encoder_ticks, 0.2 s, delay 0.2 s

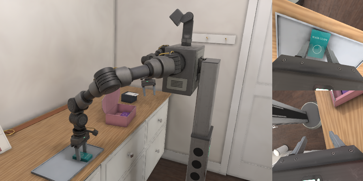R joints 88 49 -107 124 -65 8 76, 360 -243 161, -25 26 -93, 97 0 -26, 76. L joints 81 62 -123 78 -53 6 -66, 429 570 27, -7 -1 -100, -10 100 0, 53. Torso joints 875. Base. Camera -240 1421 708, 38 -88 -28, -91 -41 4
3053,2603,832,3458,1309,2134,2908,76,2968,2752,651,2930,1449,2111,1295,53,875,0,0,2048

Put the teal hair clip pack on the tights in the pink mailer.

3053,2604,832,3459,1309,2133,2908,76,2997,2768,655,2956,1420,2105,1297,43,875,0,0,2048
